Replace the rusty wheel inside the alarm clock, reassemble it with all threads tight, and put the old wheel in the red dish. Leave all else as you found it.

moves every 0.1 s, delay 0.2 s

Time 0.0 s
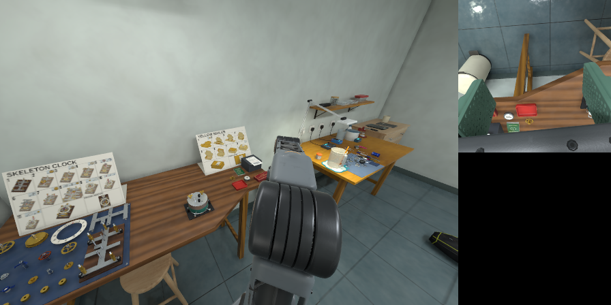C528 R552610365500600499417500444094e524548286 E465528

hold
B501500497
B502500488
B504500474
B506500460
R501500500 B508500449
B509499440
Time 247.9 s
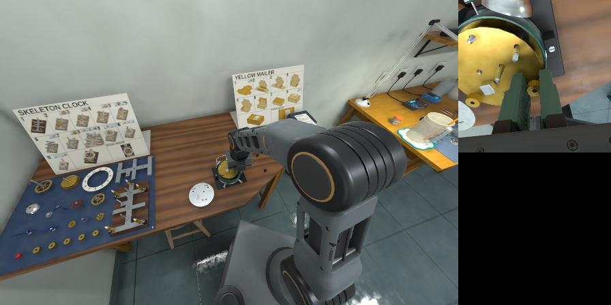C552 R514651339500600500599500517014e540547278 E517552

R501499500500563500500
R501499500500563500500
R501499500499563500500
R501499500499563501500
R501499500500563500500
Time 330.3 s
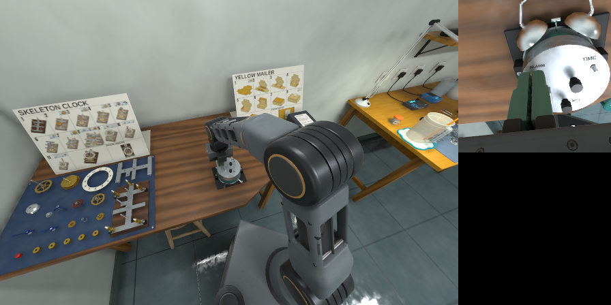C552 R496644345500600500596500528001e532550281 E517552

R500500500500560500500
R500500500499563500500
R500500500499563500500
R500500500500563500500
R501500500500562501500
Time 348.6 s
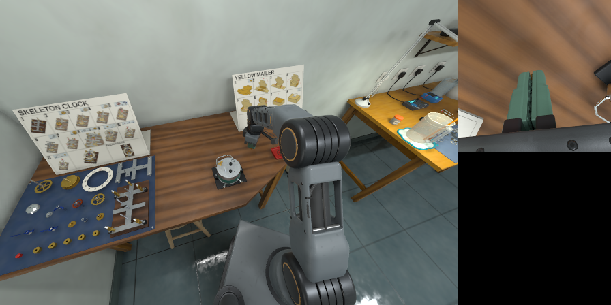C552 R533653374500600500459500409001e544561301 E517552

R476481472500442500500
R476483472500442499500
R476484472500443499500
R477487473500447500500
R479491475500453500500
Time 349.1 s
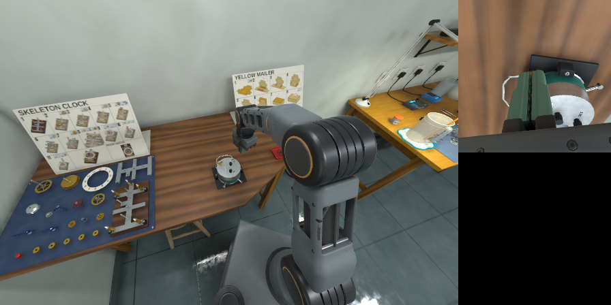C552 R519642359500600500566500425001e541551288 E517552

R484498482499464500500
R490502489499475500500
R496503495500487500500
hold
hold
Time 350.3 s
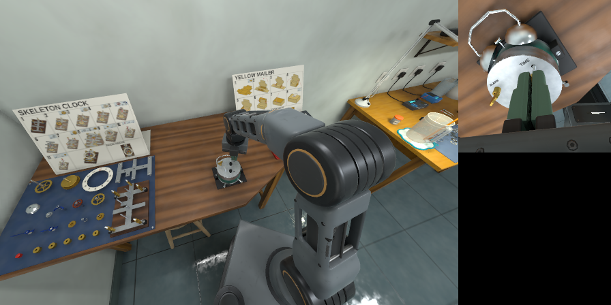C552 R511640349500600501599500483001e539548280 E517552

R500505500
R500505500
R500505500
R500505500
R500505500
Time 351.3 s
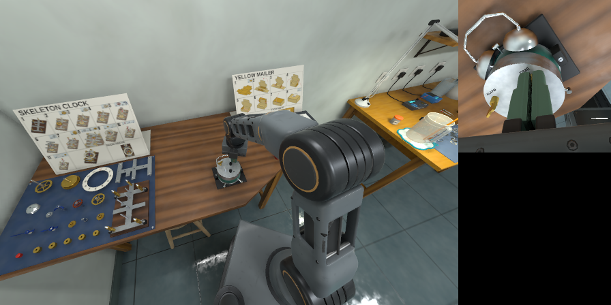C552 R511644349500600500599500483001e538549282 E517552

hold
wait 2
R500500500500523501500
R500500500500547501500
R500500500499559500500
R500500500499559500500
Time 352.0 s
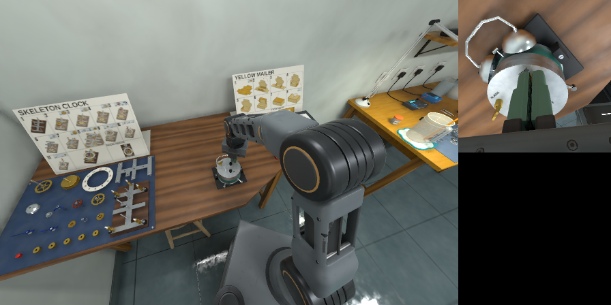C552 R511644349500600500596500472001e538549282 E517552

R500500500499559501500
R500500500500559501500
R500500500499559501500
R500500500499559501500
R500500500499559501500
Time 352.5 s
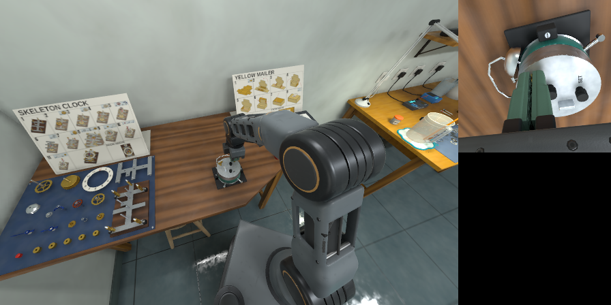C552 R511644349500600500513500401001e538549282 E517552

R500500500500559501500
R500500500500559501500
R500500501500559501500
R500500501500560501500
R500500501500560501500
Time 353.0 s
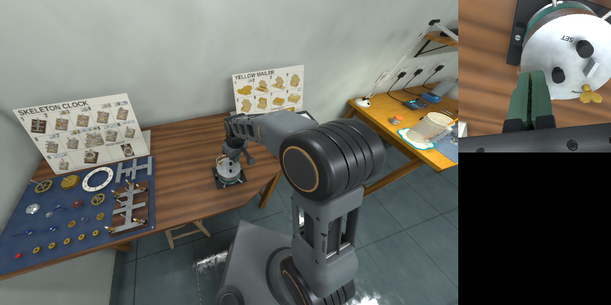C552 R511644349500600500420500440001e538549282 E517552

R500500501500559501500
R500500501500559500500
R500500501500559500500
R501500501500559501500
R501500501500559501500
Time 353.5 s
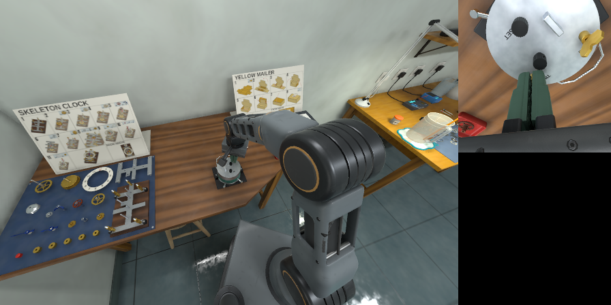C552 R511644349500600500409500542001e538549282 E517552

R501500500499559501500
R501500500499559501500
R501500500499560501500
R501500500499560501500
R501500500499559501500
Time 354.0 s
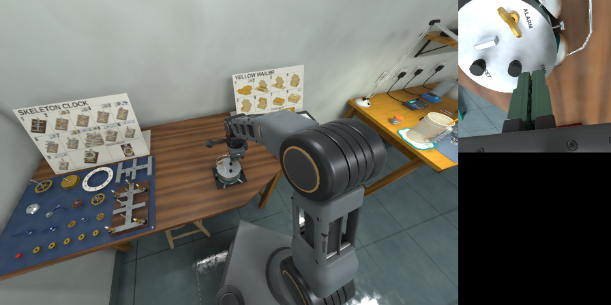C552 R511644349500600500492500600001e538549282 E517552

R501500500500559501500
R501500500500556500528
R501500500500536500500
R501500500500514500500
hold
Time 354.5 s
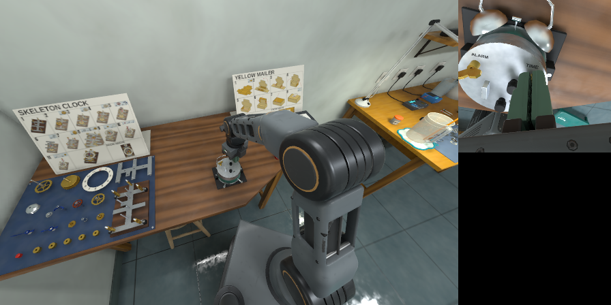C552 R511644349500600500581500559001e538549282 E517552

hold
hold
hold
hold
R500500500500496500500
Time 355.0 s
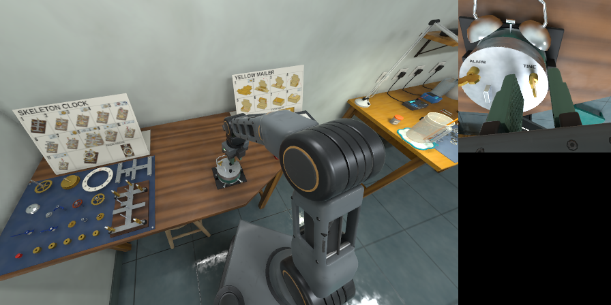C552 R511644349500600500584500555029e538549282 E517552

R500500500500475500500
R500500500500452500500
R500499500500440500500
R500499500500438500500
R500500500501437500500
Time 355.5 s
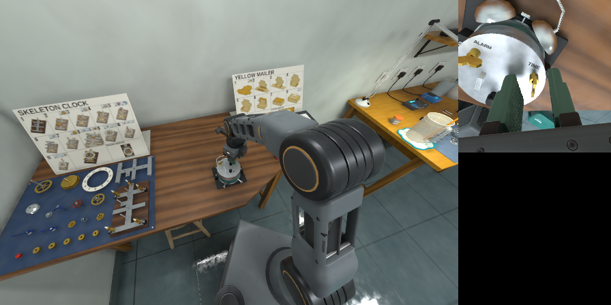C552 R511644349500600500551500586029e538549282 E517552

R500500500501437500500
R500500500500437500500
R500500500500437499500
R500500500500438499500
R500500500500438500500
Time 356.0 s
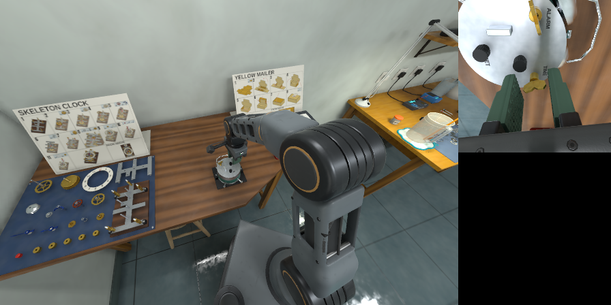C552 R511644349500600500444500583029e538549282 E517552

R500500500500437500500
R501500500500437500500
R500500500500437500500
R500500500500438500500
R500500500501438500500
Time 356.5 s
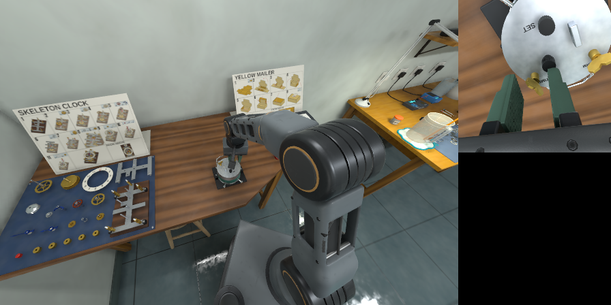C552 R511644349500600500401500486029e538549282 E517552

R500500500501437500500
R500500500500437499500
R500500500500437499500
R500500500500437500500
R501499500501438500500
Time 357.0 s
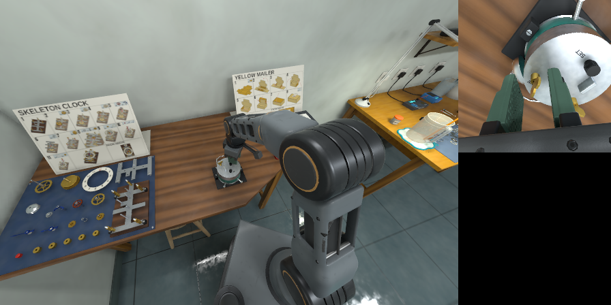C552 R511644349500600500460500409029e538549282 E517552

R500500500501438500500
R500500500500437500500
R500500500500437499500
R500500500500437500500
R500500499500437500500
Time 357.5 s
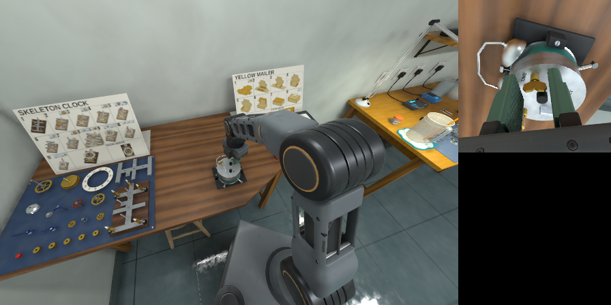C552 R511644349500600500573500432029e538549282 E517552

R500500500501442500500
R500500500501463500500
R500500500500485500500
hold
hold
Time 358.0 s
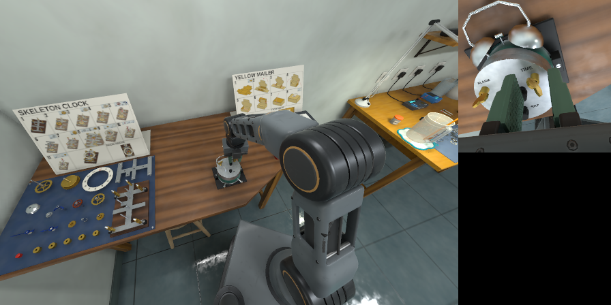C552 R511644349500600500599500514029e538549282 E517552

R500499500
R500499500500500500471
hold
hold
hold
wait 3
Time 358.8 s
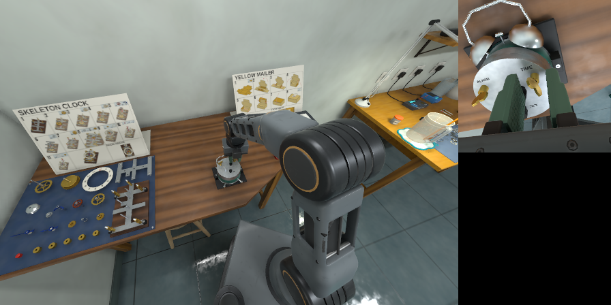C552 R511644349500600500599500515021e538549282 E517552

hold
hold
hold
R501500500500504500500
R501500500500525500500
R501500500500548500500
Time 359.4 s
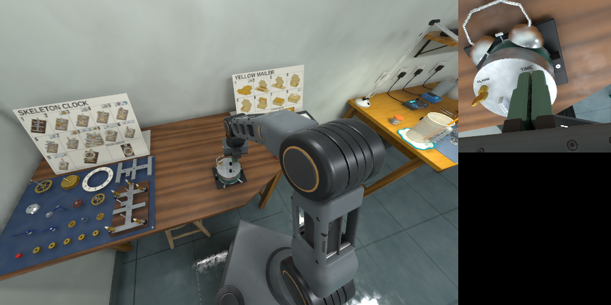C552 R511644349500600500599500515001e538549282 E517552

R501500500500560500500
R500500500500563500500
R500500500500563500500
R500500500500563501500
R500499500500563501500
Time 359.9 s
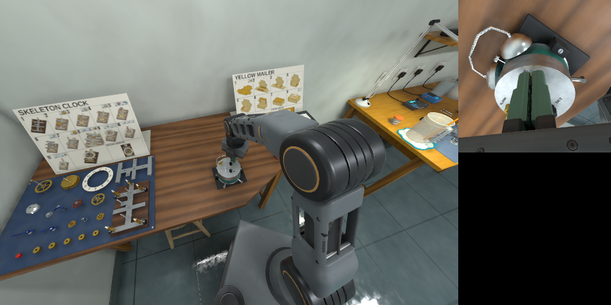C552 R511644349500600500587500450001e538549282 E517552

R500499500499563501500
R500499500499562501500
R500499500500562501500
R500499501500563501500
R500499501500563501500
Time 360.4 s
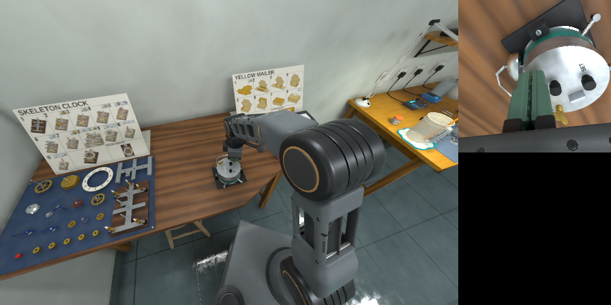C552 R511644349500600500492500400001e538549282 E517552

R500499501500563501500
R500499501500563501500
R500499501500563501500
R500499501500562500500
R501499501500562500500
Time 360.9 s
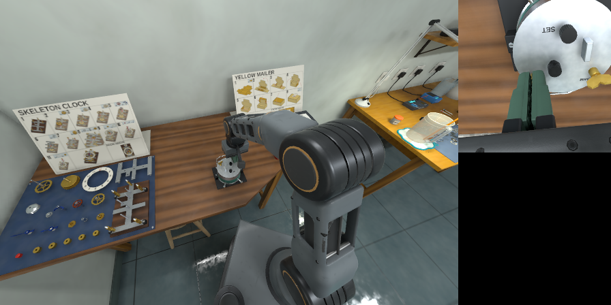C552 R511644349500600500403500475001e538549282 E517552

R501499501500563500500
R501499501500563501500
R501499501500563501500
R501499501500563500500
R501499501500562500500
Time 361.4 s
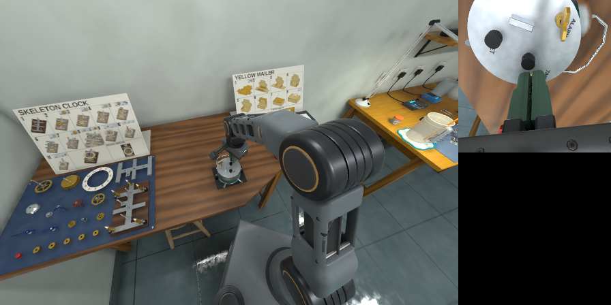C552 R511644349500600500436500577001e538549282 E517552

R501499500500562500500
R501499500500563500500
R501499500500563501500
R501499500500559500528
R501499500500538500500
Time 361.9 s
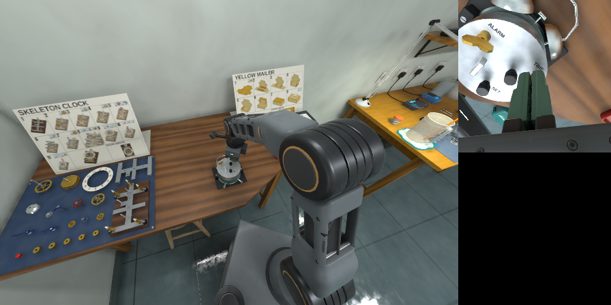C552 R511644349500600500541500591001e538549282 E517552

hold
R501499500500502500500
hold
hold
hold
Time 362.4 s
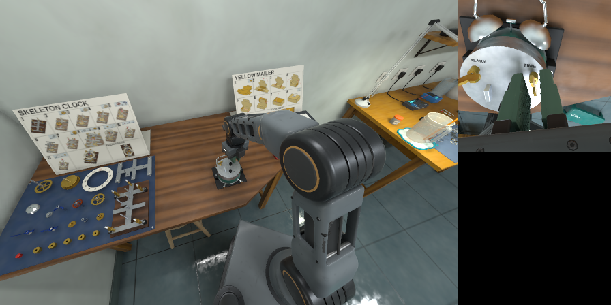C552 R511644349500600500583500555019e538549282 E517552

hold
R500500500500496500500
R500500500500475500500
R500500500500452500500
R500500500500440500500
